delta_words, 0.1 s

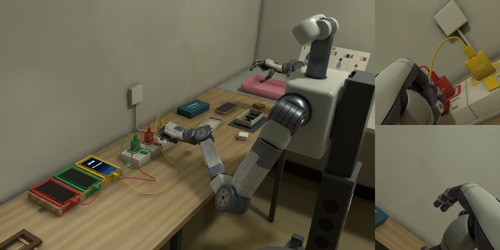R 403 673 2026, -66 70 27, -65 -71 27, 69, tips 15 5 124, 23 88 126, 6 89 125, -10 40 66, -22 40 59. L -71 828 1550, -59 74 33, 65 67 -35, 0, tips 21 -44 81, 18 -48 124, 6 -43 74, -10 -40 66, -22 -39 60. Base. Camera 894, 2 44 90, 100 -5 0

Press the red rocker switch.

R right 0 close 1t499501500i500500500m500501500r500500500l500500500 L left 6 down 13 near 10 tipaway 0t500500500i500500500m500500500r500500500l500500500
